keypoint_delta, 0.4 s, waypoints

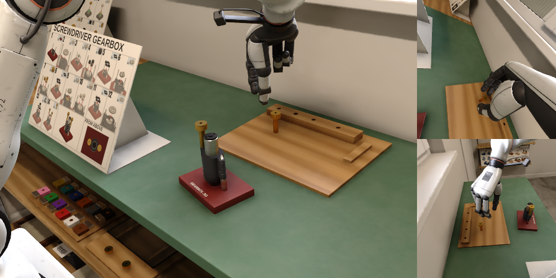R 86 421 967, -1 100 0, -4 0 100, 34, tips 22 38 177, 34 94 178, 9 94 178, -14 57 94, -30 56 85. Base. Camera 566, -4 49 87, 100 8 0

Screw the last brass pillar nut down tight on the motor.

R534521538518500501478498501t500500500i500500500m500500500r500500500l500500500
